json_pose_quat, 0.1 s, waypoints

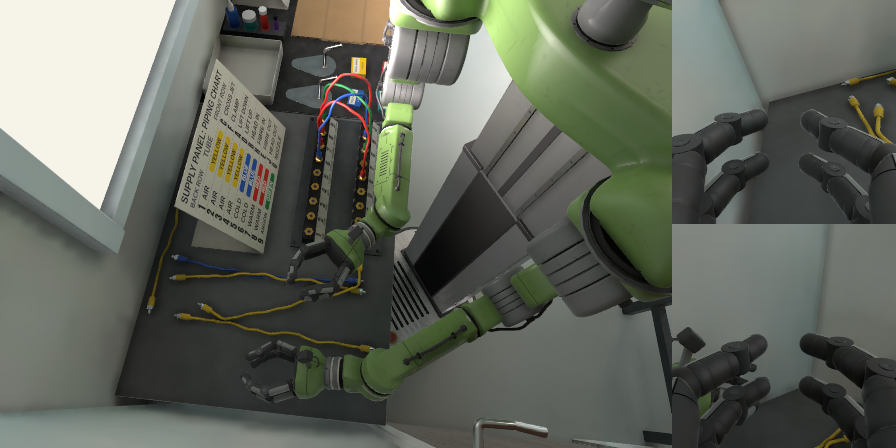R 404 -6 1009, 95 26 17, 25 -96 11, 22, tips 18 -19 147, 18 19 146, -18 19 147, -18 -19 147. L 557 86 911, 86 -47 -18, -51 -81 -31, 22, tips 19 19 146, 18 -19 147, -18 -19 147, -18 20 147. Base. Camera 449 188 1776, -20 -33 -92, -89 45 3
{"right": {"position": [0.404, -0.006, 1.009], "rotation": [0.062, -0.634, -0.122, -0.761], "gripper": 0.022, "thumb": [0.018, -0.019, 0.147], "index": [0.018, 0.019, 0.146], "middle": [-0.018, 0.019, 0.147], "ring": [-0.018, -0.019, 0.147]}, "left": {"position": [0.557, 0.086, 0.911], "rotation": [0.058, 0.704, -0.307, 0.638], "gripper": 0.022, "thumb": [0.019, 0.019, 0.146], "index": [0.018, -0.019, 0.147], "middle": [-0.018, -0.019, 0.147], "ring": [-0.018, 0.020, 0.147]}, "base": [0.000, 0.000, 0.000]}

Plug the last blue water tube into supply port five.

{"right": {"position": [0.460, -0.019, 0.976], "rotation": [0.054, -0.654, -0.181, -0.732], "gripper": 0.009, "thumb": [0.018, -0.013, 0.145], "index": [0.018, 0.013, 0.144], "middle": [-0.018, 0.012, 0.145], "ring": [-0.018, -0.012, 0.144]}, "left": {"position": [0.549, 0.068, 0.897], "gripper": 0.004, "thumb": [0.019, 0.013, 0.144], "index": [0.018, -0.010, 0.143], "middle": [-0.018, -0.010, 0.143], "ring": [-0.018, 0.010, 0.143]}}
